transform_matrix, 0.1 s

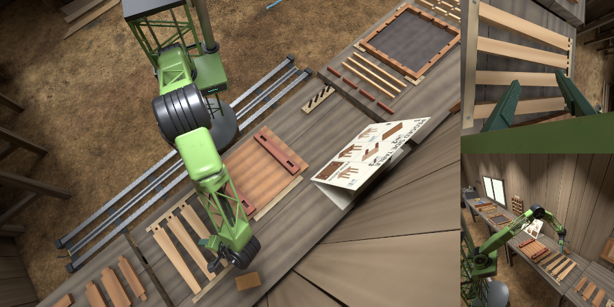R 924 -51 144, -21 -60 -77, -56 -58 60, 65. Base. Camera 993 157 1157, -39 -2 -92, 25 96 -13
matrix: 0.804 -0.555 -0.211 0.924 -0.555 -0.576 -0.600 -0.051 0.211 0.600 -0.772 0.144; gripper: 0.065
base: 0.000 0.000 0.000

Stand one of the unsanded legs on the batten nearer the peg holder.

matrix: 0.701 -0.665 -0.259 0.917 -0.659 -0.465 -0.591 -0.044 0.272 0.585 -0.764 0.139
